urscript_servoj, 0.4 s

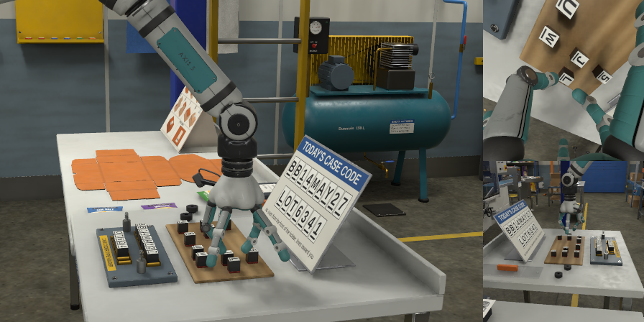R joints 20 63 77 0 40 4, 648 -216 53, 0 0 -100, 91 -41 0, 93, tips 0 -24 146, 111 -36 130, 13 18 147, -69 95 129, -111 -36 130. Torso joints 863. Base. Camera 178 -1453 563, 35 90 -25, 93 -35 2
servoj([0.3521, 1.0982, 1.3376, -0.0051, 0.7037, 0.0738])
rq_move(104)
set_thumb([0.000, -0.024, 0.146])
set_index([0.111, -0.036, 0.130])
set_middle([0.013, 0.018, 0.147])
set_ring([-0.069, 0.095, 0.129])
set_little([-0.111, -0.036, 0.130])
set_torso([0.863])
set_base([0.000, 0.000, 0.0000])

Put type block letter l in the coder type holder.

servoj([0.3501, 1.1050, 1.3359, -0.0070, 0.6938, 0.0767])
rq_move(105)
set_index([0.112, -0.037, 0.129])
set_little([-0.112, -0.037, 0.129])
